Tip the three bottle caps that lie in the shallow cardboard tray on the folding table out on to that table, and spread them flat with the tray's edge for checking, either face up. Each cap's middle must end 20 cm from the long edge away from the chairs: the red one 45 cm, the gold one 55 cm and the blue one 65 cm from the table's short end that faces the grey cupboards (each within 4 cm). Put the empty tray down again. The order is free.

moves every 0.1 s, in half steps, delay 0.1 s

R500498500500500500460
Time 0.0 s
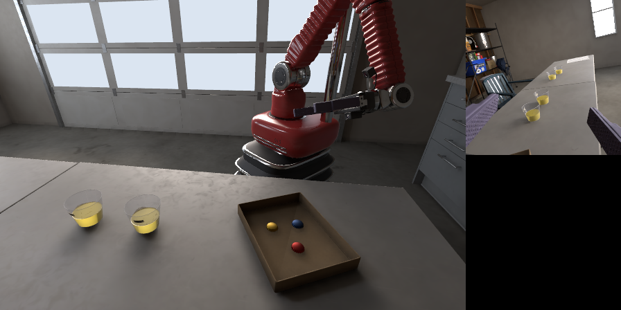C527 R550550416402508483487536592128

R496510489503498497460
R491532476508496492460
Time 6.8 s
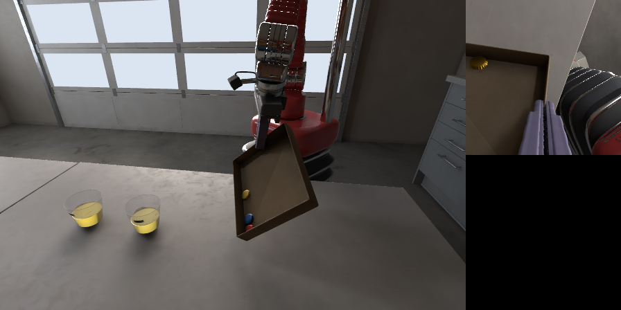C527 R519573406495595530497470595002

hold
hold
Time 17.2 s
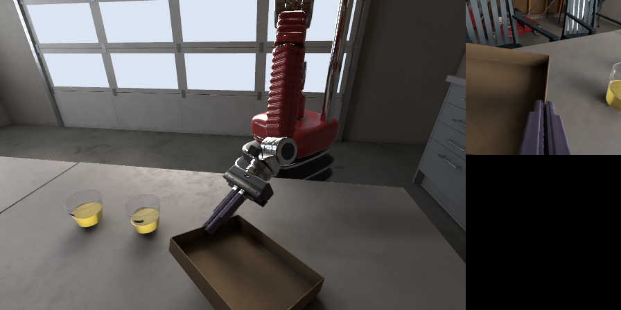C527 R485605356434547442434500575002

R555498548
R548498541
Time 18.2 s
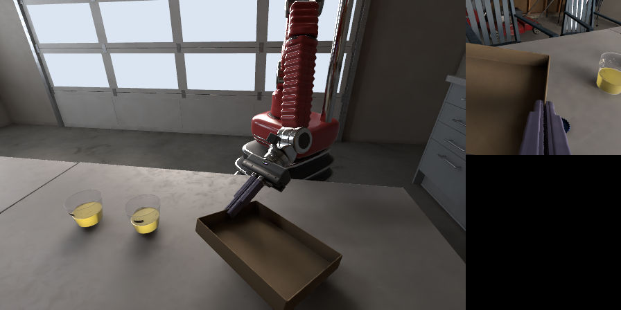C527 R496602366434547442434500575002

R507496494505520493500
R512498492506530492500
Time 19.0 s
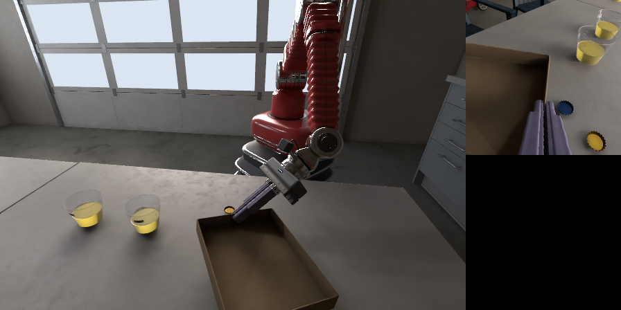C527 R501603363423560476470500596002

R517508492502536486500
R518506493500536485500
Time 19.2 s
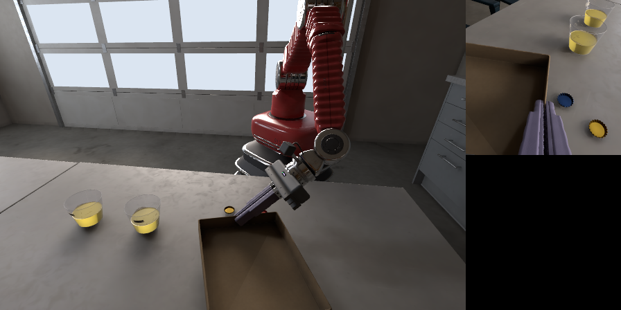C527 R503604362424564487483500599002

R519500491499536487500
R519494491499536487500
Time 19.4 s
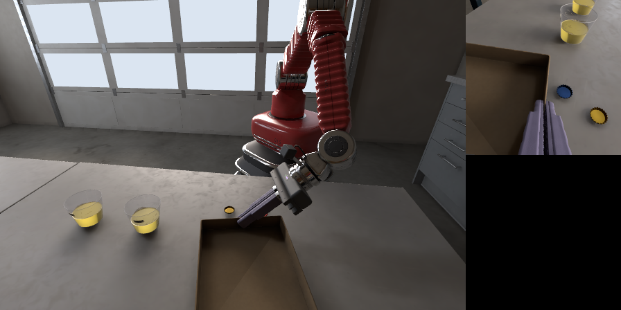C527 R504605362426567497496500600002

R521490492499536487500
R521488492498536486500
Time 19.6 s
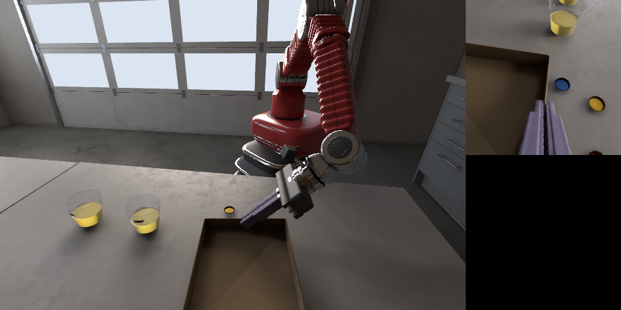C527 R506604361430571506508500600002

R521488492497536488500
R520488489495536487500
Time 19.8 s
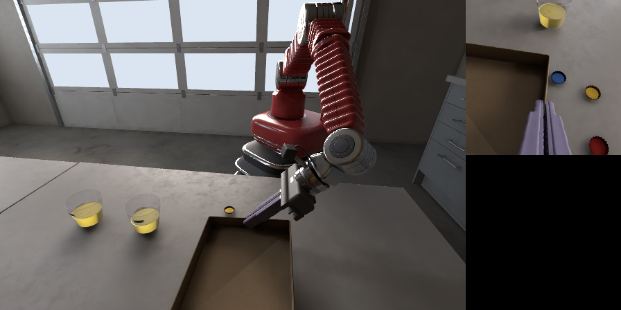C527 R509603360434574514521500598002

R520488489495538487500
R520492489495538487500
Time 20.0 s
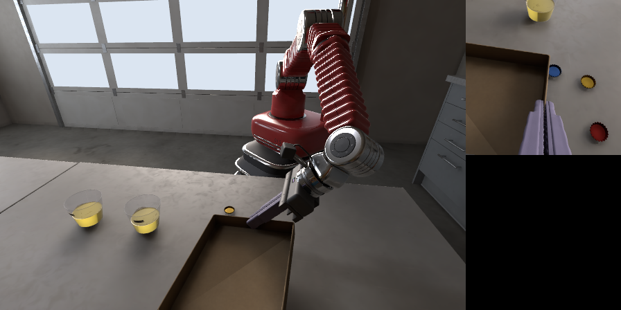C527 R511602358440577521534500594002

R522494490494536489500
R520496489493530490500
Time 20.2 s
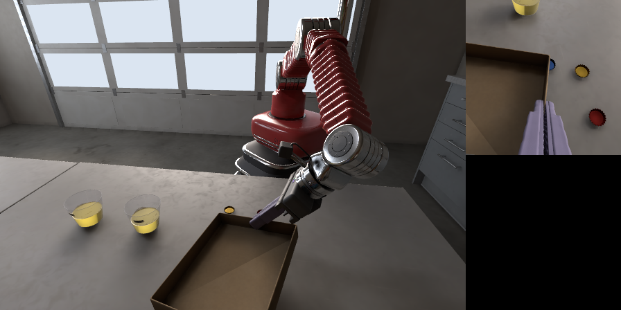C527 R513602357447580528546500589002

R516500489494526493500
R506512496495516496500
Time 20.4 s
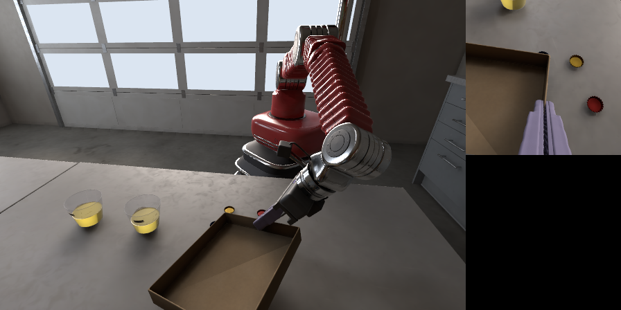C527 R515602356453582531555500583002

R495522507
R484516517
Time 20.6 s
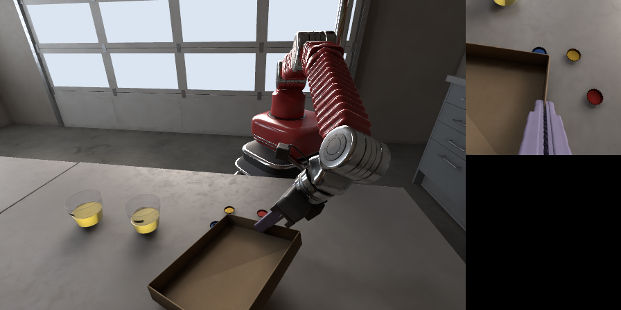C527 R515604356455583533559500580002

R478506525500500500500
R471496535
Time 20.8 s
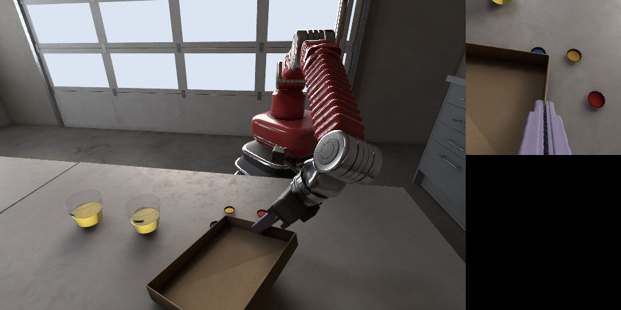C527 R513605358455583532559500581002

R465496544
R459496548
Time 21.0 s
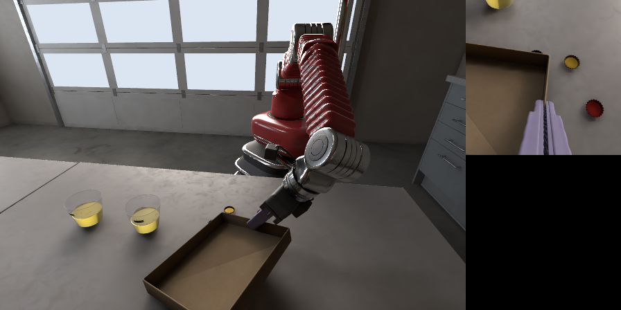C527 R510605362456583533559500580002

R458498549
R460496550
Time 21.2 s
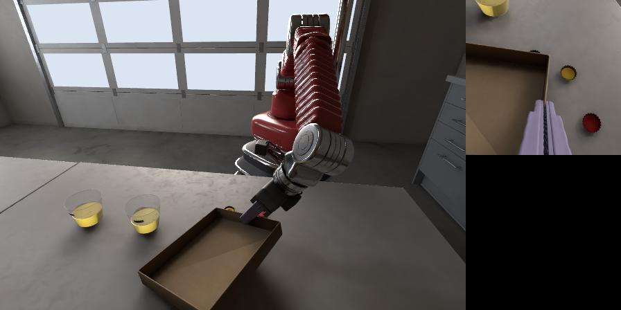C527 R506605367456584532559500581002

R462496547
R467496540
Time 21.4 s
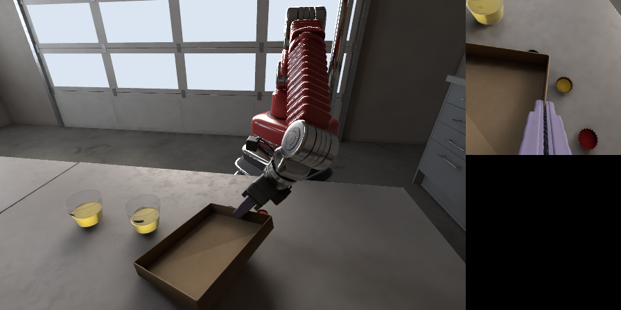C527 R502605372456584532559500581002

R476496531
R488484517
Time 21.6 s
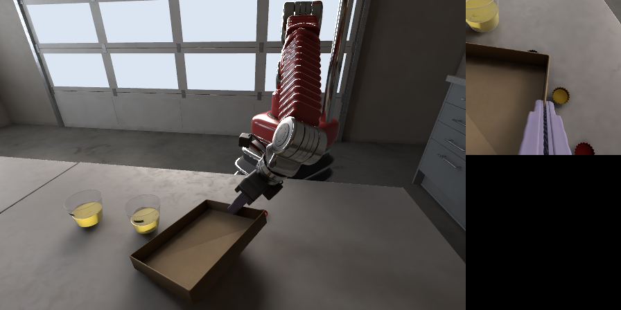C527 R499605376456584532559500581002

R502472501
R506476496
